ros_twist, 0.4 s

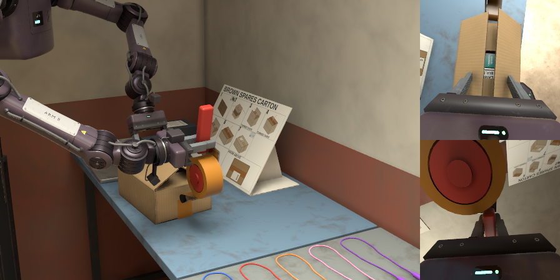R 637 -234 1079, 81 59 2, -58 78 25, 22. L 451 -3 968, 28 -38 -88, -81 -59 0, 80. Base. Camera 777 -1607 1511, -9 95 -30, 100 9 -1

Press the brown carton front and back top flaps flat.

right_twist: {linear: {x: -0.033, y: 0.052, z: -0.066}, angular: {x: 0.03, y: 0.02, z: 0.00}}
right_gripper: {position: 0.000}
left_twist: {linear: {x: 0.001, y: 0.004, z: -0.081}, angular: {x: 0.00, y: 0.00, z: 0.00}}
left_gripper: {position: 0.080}
cmd_vel: {linear: {x: 0.000, y: 0.000}, angular: {z: 0.000}}
